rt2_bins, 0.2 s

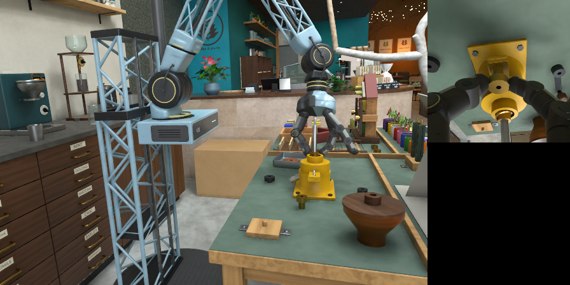R 571 -124 106, -2 -31 -95, 98 -21 5, 21, tips 0 -24 175, 30 108 170, 0 21 177, -30 106 171. Camera 544 -1109 349, -28 94 -21, 96 27 -6

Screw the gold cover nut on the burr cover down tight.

0 128 128 128 128 128 48 244 128 128 128 128 127 129 128 128 128 128 124 130
